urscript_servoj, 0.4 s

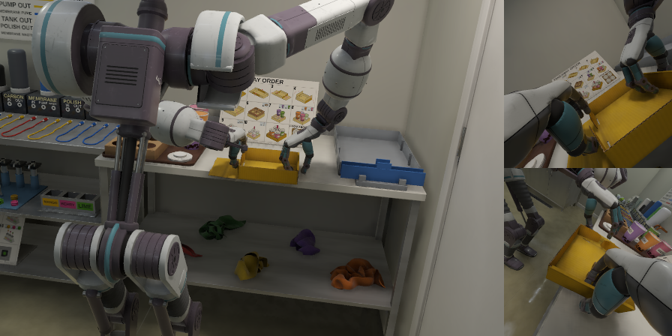R joints -31 135 2 102 5 34 54, 571 -396 824, -1 -6 -100, 5 100 -6, 27, tips 22 34 153, 30 81 155, 6 81 154. L joints 86 14 -105 121 -11 -102 98, 542 -178 859, 50 -7 -87, -86 13 -50, 55, tips 21 -20 153, 30 -95 155, 6 -96 154. Torso joints 466. Base. Camera -1121 -403 1452, 93 10 -35, 13 -99 6
servoj([-0.5484, 2.3592, 0.0348, 1.7721, 0.0876, 0.5893, 0.9458]) # right
rq_move(197) # right
set_thumb([0.022, 0.034, 0.153]) # right
set_index([0.030, 0.081, 0.155]) # right
set_middle([0.006, 0.081, 0.154]) # right
servoj([1.5012, 0.2381, -1.8350, 2.1132, -0.1884, -1.7726, 1.7075]) # left
rq_move(137) # left
set_thumb([0.021, -0.020, 0.153]) # left
set_index([0.030, -0.095, 0.155]) # left
set_middle([0.006, -0.096, 0.154]) # left
set_torso([0.466])
set_base([0.000, 0.000, 0.0000])

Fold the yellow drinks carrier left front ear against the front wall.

servoj([-0.5634, 2.3621, 0.0400, 1.7743, 0.0866, 0.5651, 0.9421]) # right
rq_move(178) # right
set_thumb([0.022, 0.034, 0.154]) # right
set_index([0.031, 0.099, 0.157]) # right
servoj([1.4847, 0.1146, -1.8144, 2.0122, -0.1727, -1.7890, 1.6964]) # left
set_torso([0.465])
set_base([0.000, 0.000, -0.0002])
